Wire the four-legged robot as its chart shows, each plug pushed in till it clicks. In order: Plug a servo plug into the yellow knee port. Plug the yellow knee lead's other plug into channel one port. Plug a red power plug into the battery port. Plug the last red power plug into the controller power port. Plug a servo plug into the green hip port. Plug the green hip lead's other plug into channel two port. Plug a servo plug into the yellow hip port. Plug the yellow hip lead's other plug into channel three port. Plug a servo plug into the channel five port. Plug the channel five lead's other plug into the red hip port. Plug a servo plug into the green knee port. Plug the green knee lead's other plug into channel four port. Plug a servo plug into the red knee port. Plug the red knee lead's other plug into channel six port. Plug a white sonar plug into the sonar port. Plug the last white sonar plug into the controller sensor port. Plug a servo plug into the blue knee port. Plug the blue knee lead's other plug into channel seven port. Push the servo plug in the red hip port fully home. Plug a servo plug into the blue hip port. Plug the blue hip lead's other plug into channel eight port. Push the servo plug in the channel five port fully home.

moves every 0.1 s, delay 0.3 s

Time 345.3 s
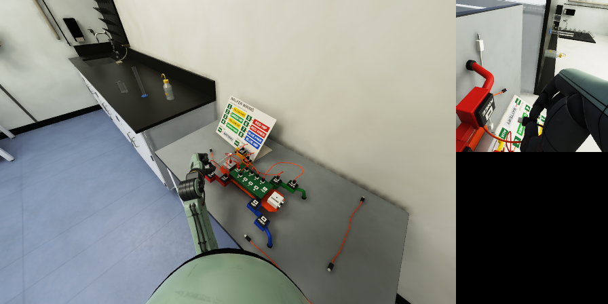C544 R474647379560549563431492572001t522540628i524567631m508554576r487552567e487668259 E500544

hold
hold
hold
hold
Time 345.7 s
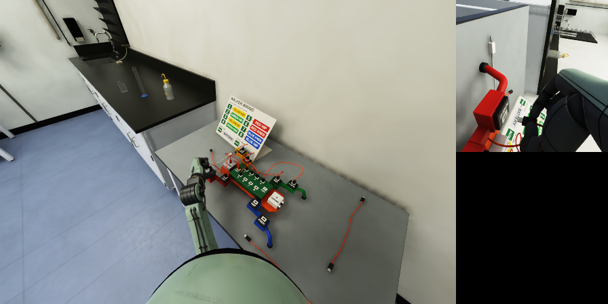C544 R474652378560549563431492572001t522540628i525568631m508554576r487551568e489668254 E500544

hold
hold
hold
hold
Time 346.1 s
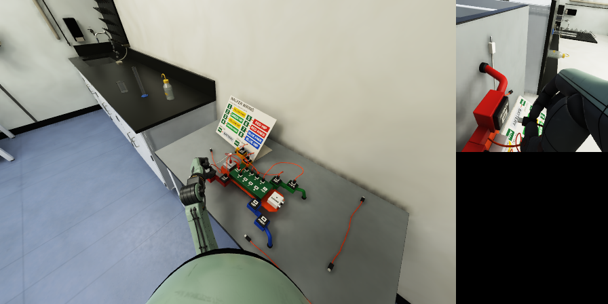C544 R474652378560549563431492572001t522540629i525568631m508554577r487551568e489668254 E500544

hold
hold
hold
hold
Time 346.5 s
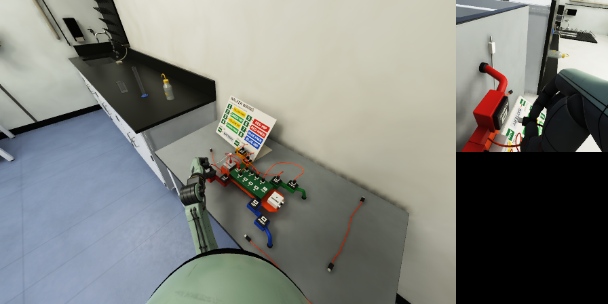C544 R474652378560549563431492572001t522540629i525568631m508554577r487551568e489668254 E500544

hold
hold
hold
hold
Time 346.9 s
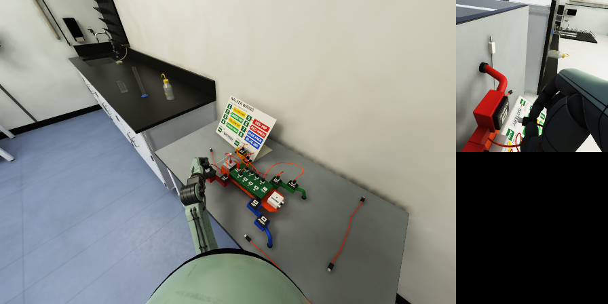C544 R474652378560549563431492572001t522540629i525568631m508554577r487551568e489668254 E500544

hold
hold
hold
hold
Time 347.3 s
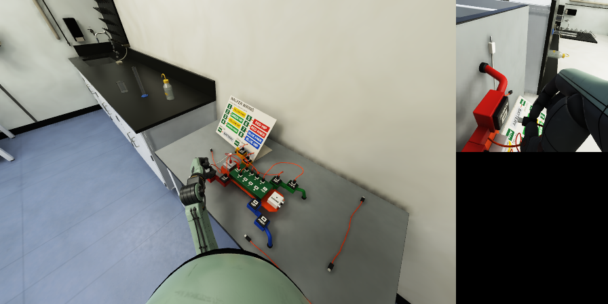C544 R474652378560549563431492572001t522540629i525568631m508554577r487551568e489668254 E500544

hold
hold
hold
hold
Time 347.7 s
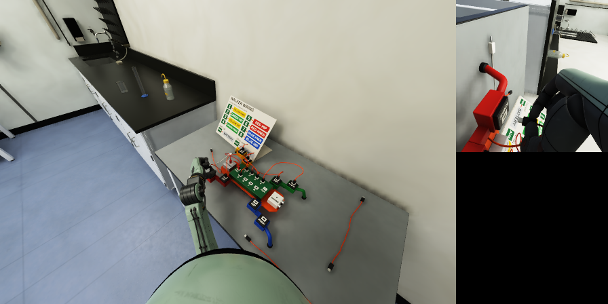C544 R474652378560549563431492572001t522540629i525568631m508554577r487551568e489668254 E500544

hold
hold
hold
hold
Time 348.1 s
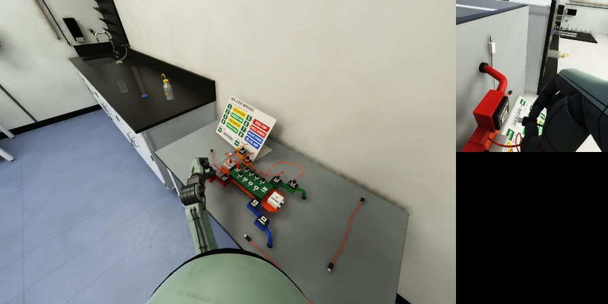C544 R474652378560549563431492572001t522540629i525568631m508554577r487551568e489668254 E500544

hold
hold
R501503501502499500500
R501507501505499500500
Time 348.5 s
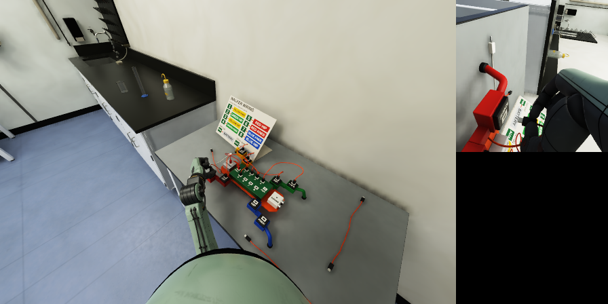C544 R474652378560549563431492572001t522540629i525568631m508554577r487551568e489668254 E500544

R500509500506500500500
R499509499505500500500
R500508500
R501507500
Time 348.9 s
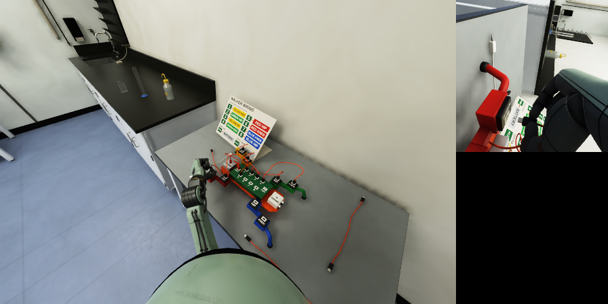C544 R474654379560546566430489571001t522540629i525568631m508554577r487551568e490669252 E500544

R500505500
R500504500
R500503500
R500503500
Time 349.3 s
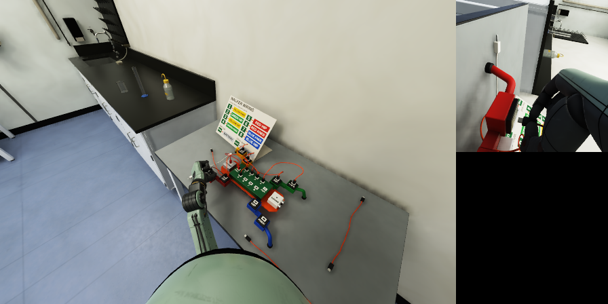C544 R474657379560544567430486571001t522540629i525568631m508554577r487551568e491669248 E500544

R500502500
R500502500
R500502500
hold
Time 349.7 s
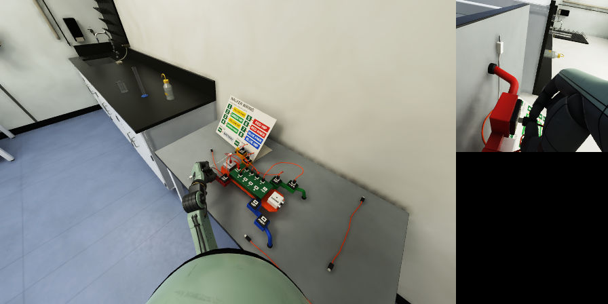C544 R474658379560544567430487570001t522541629i525568631m508554577r487551568e492669248 E500544

Rt502505498
Ri501495498
Rt502507497i501493497
R501503500t502512494i502489494
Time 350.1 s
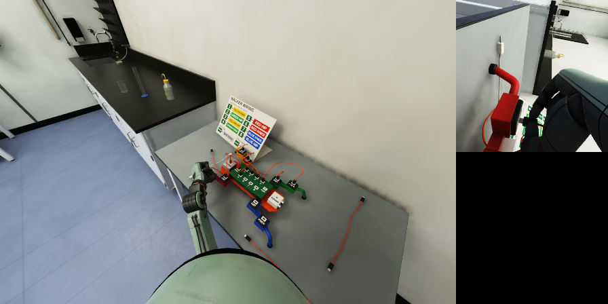C544 R474659379560544567430486570001t521541629i525568631m508554577r487551568e492669247 E500544

R501505501t502515492i502487492
R501506501m500500499r500501499
R501507501500500500500t503515493i503485492
R501509501
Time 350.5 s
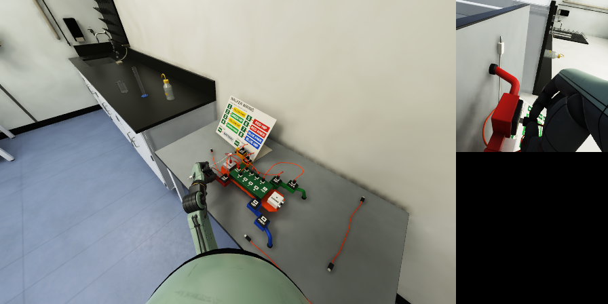C544 R474659379560544567430486570001t521541628i525568631m508554577r487551568e492669247 E500544

R501509501t504515493
hold
hold
R500501501
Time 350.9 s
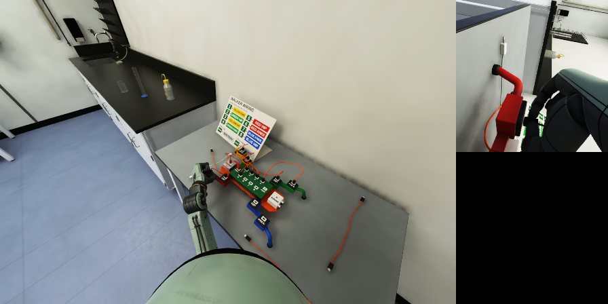C544 R474661379559543568430486570000t520541628i526567631m508554576r487552567e492669247 E500544

R500498500
R500497500
Rt504513493i500488492
Rt504515493i500487492
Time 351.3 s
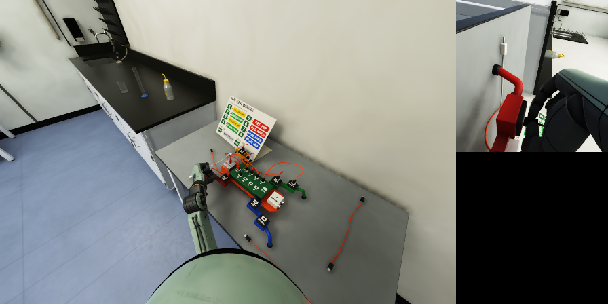C544 R474661379559544567430486570000t521541628i527567631m508554576r487552567e492669247 E500544

hold
hold
R500500500
hold
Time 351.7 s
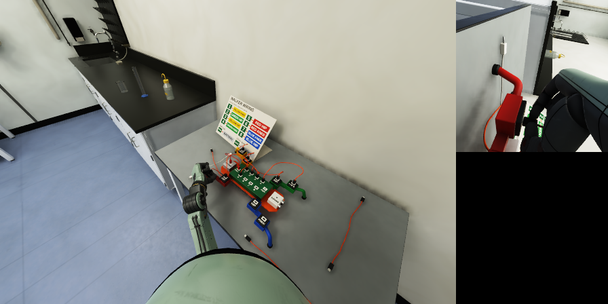C544 R474660379560544567430486570001t522540629i524567631m508554576r487552567e492669247 E500544

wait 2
Rt503514493i502488493
Rt501506497i501495497
Rt500499500i500501500
hold
Rt500499500i500501500
Rt500499500i500501500
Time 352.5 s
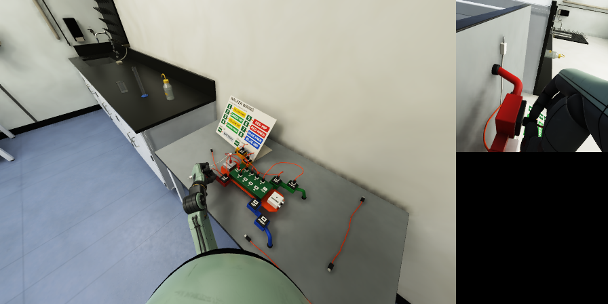C544 R474660379560543568430486570001t522540629i524567631m508554576r487552567e492669246 E500544

Rt500497500i499503500
Rt501493501i499508499m500499503r500499502
Rt501492501i499510499m500499507r500498506
Rt500497500m500498509r500499506
Rt500501499i500503500m500499508r500499507
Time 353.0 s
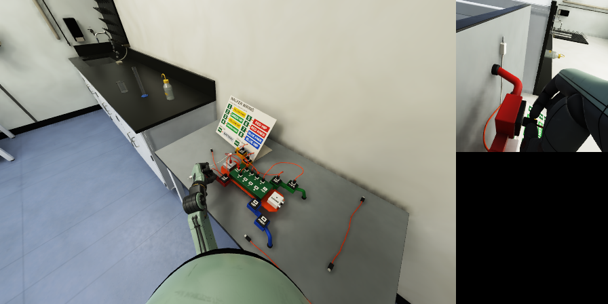C544 R474660379560543568430486570004t522538629i524569631m508554576r487552567e492669247 E500544

Rt500503499m500500506r500499506
R500499499r500498505
R494495493m500501502r500499503
R488488486
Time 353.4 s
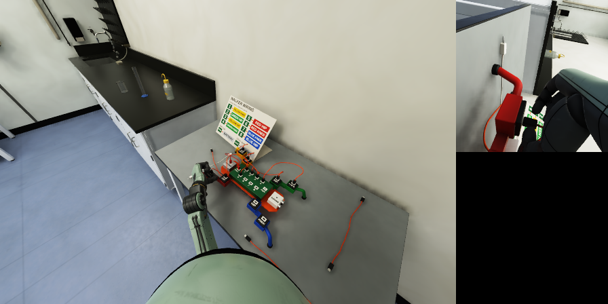C544 R474660379560544567430486570013t522533629i523579630m508552585r487550574e492669247 E500544

R486474485499502505500
R488463489497506512500
R492461502496509518500
R496466517495512522500
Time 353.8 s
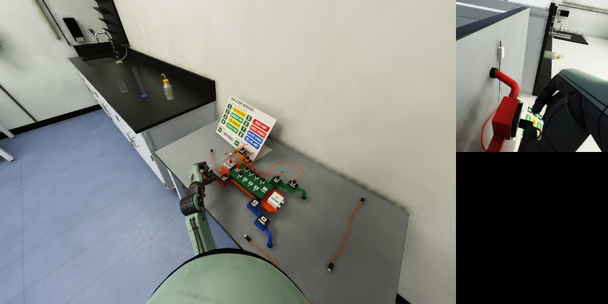C544 R471658376559543568430486570012t522534629i524579631m508553589r487548579e492669246 E500544

R500475529495514524500
R501484534495515525500
R501490534496516525500
R501493533497517524500
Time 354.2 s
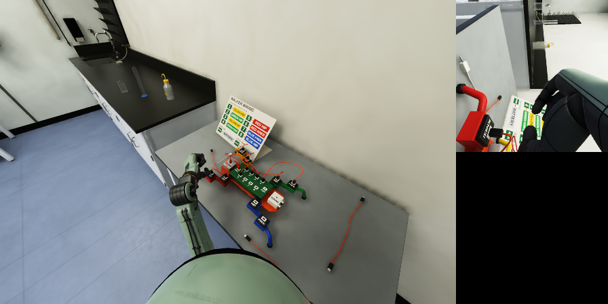C544 R467643376554561558445474579012t522535629i524579631m508553589r487549579e485667260 E500544

R501495532498518523500
R501497532498518523500
R501499531499519523500
R502501531500520522500
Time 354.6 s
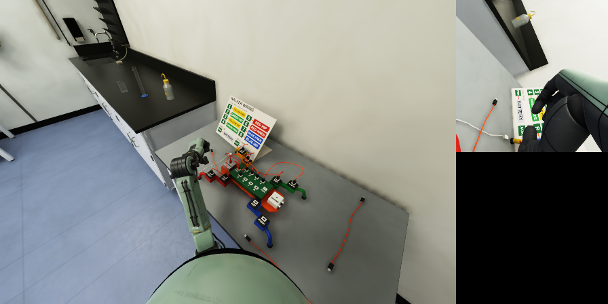C544 R467639390539582542478464591012t522535629i524579631m508553589r487549579e479660281 E500544

R501504530501520521500
R501508529501521520500
R501513527502521519500
R500518525503522519500
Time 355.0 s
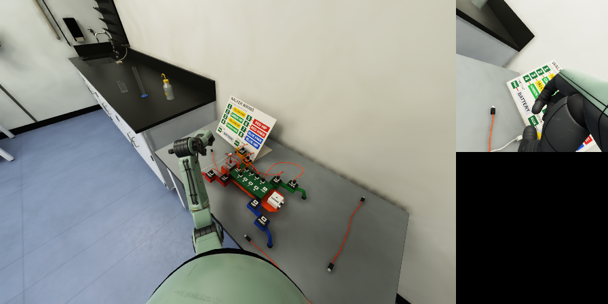C544 R467639404518593531518466592012t522535629i524579631m508553589r487549579e476652295 E500544

R500523523503523518500
R499526521503523517500
R499530519504523517500
R499534517505524516500
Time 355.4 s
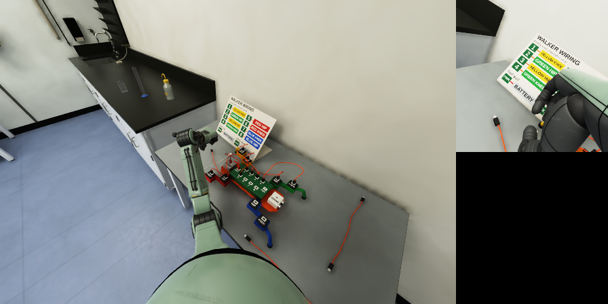C544 R467645416499595530557476579012t522535629i524579631m508553589r487549579e475646304 E500544

R499538517505524515500
R499541518506524514500
R499537517505518509500
R499532514502509505500
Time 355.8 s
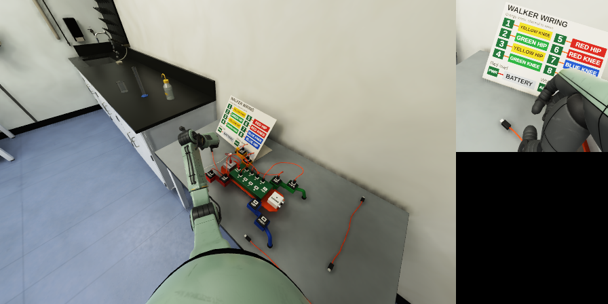C544 R466657425487592538585491552012t522535629i524579631m508553589r487549579e474642308 E500544

R499520508501503502500
hold
hold
R499500500
